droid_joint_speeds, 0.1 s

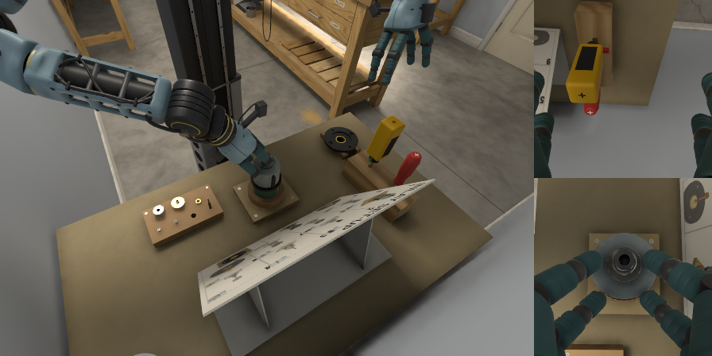R joints 0 59 -40 117 66 -49 45, 334 -150 991, 11 54 -83, 98 -20 0, 29, tips 18 -22 132, 19 23 131, -19 22 131, -19 -22 131. L joints 55 60 -74 128 53 -79 -31, 426 184 1122, 30 -5 -95, 15 99 0, 112, tips 19 66 131, 19 -66 131, -19 -66 131, -19 66 131. Torso joints 945. Base. Camera 631 -408 1442, -43 42 -80, 67 74 2

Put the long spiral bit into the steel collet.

[0.01, 0.13, 0.08, 0.21, 0.04, -0.08, 0.14, 0.74, 0.000, 0.000, 0.000, 0.000, 0.000, 0.000, 0.000, 0.000, 0.000, 0.000, 0.000, 0.000, 0.00, 0.00, 0.00, 0.00, 0.00, 0.00, 0.00, 0.00, 0.000, 0.000, 0.000, 0.000, 0.000, 0.000, 0.000, 0.000, 0.000, 0.000, 0.000, 0.000, 0.000, 0.000, 0.000, 0.00]
